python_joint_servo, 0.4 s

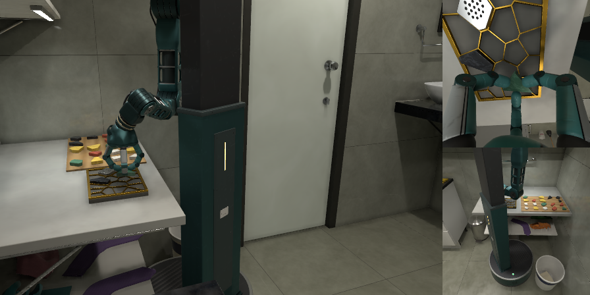R joints -118 -3 111 -43 -106 -99, 18 272 57, 1 0 -100, -91 -41 -1, 24, tips 0 -20 136, 17 10 136, -18 10 137. Torso joints 748. Base. Camera -887 925 470, 59 -75 -29, -78 -62 1
arm.servo_j([-2.059, -0.055, 1.937, -0.744, -1.856, -1.731])
arm.gripper.move(0.024)
arm.move_thumb(0.000, -0.020, 0.136)
arm.move_index(0.017, 0.010, 0.136)
arm.move_middle(-0.018, 0.010, 0.137)
torso.move(0.748)
base.move(0.000, 0.000, 0.000)

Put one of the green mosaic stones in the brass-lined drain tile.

arm.servo_j([-2.157, 0.021, 1.810, -0.710, -1.754, -1.758])
arm.gripper.move(0.009)
arm.move_thumb(0.000, -0.016, 0.134)
arm.move_index(0.011, 0.006, 0.132)
arm.move_middle(-0.010, 0.007, 0.132)
